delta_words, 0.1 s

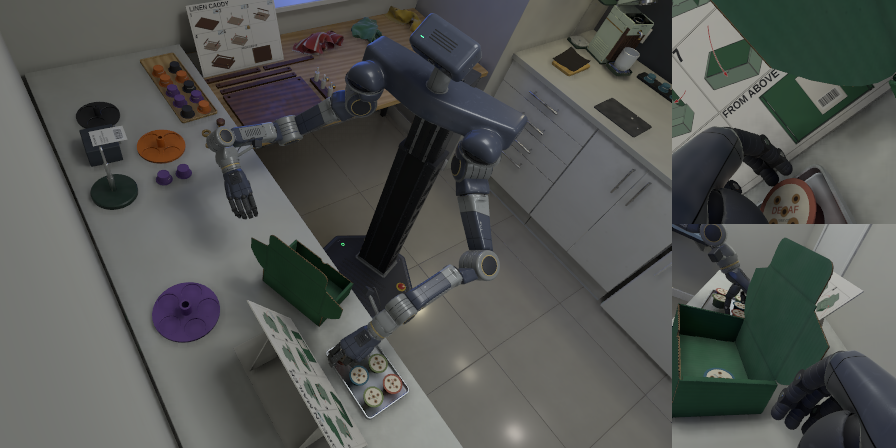R -73 1180 920, 34 91 -24, 27 -34 -90, 24, tips 15 27 124, 21 67 125, 5 66 125, -13 67 122, -28 69 109. L 239 1302 513, -11 99 -7, 83 14 54, 62, tips 16 -9 124, 24 -87 126, 6 -86 125, -10 -41 66, -21 -39 59. Base. Camera 1334, 13 79 60, 99 -16 0

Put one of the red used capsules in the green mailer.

R right 0 close 1t500500500i500499500l500500500 L right 0 tipaway 0 close 9t499495500i500504500m500505500r500500499l499500499 B500500500
